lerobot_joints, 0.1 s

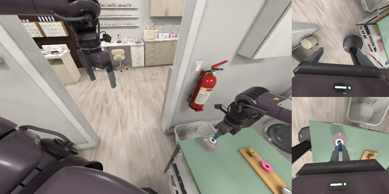R joints 105 30 -119 81 -71 16 -92, 560 -196 1012, 0 0 -100, 79 -61 0, 11. L joints 9 144 10 111 -84 57 115, 357 367 1311, 0 0 -100, 0 -100 0, 110. Torso joints 814. Base. Camera 130 40 1533, 66 35 -66, 47 -88 0
{"right_j1.pos": 105.2, "right_j2.pos": 30.2, "right_j3.pos": -118.7, "right_j4.pos": 80.8, "right_j5.pos": -71.3, "right_j6.pos": 16.1, "right_j7.pos": -92.5, "right_grip.pos": 10, "left_j1.pos": 8.5, "left_j2.pos": 144.3, "left_j3.pos": 10.1, "left_j4.pos": 110.8, "left_j5.pos": -84.0, "left_j6.pos": 57.1, "left_j7.pos": 115.0, "left_grip.pos": 100, "t1.pos": 814.4, "forward.pos": 0.0, "left.pos": 0.0, "turn_left.pos": 0.0}

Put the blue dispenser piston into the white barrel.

{"right_j1.pos": 104.9, "right_j2.pos": 30.3, "right_j3.pos": -118.6, "right_j4.pos": 81.2, "right_j5.pos": -70.9, "right_j6.pos": 15.6, "right_j7.pos": -92.1, "right_grip.pos": 0, "left_j1.pos": 8.5, "left_j2.pos": 144.4, "left_j3.pos": 10.1, "left_j4.pos": 110.7, "left_j5.pos": -84.0, "left_j6.pos": 57.1, "left_j7.pos": 115.0, "left_grip.pos": 100, "t1.pos": 814.4, "forward.pos": 0.0, "left.pos": 0.2, "turn_left.pos": 0.0}
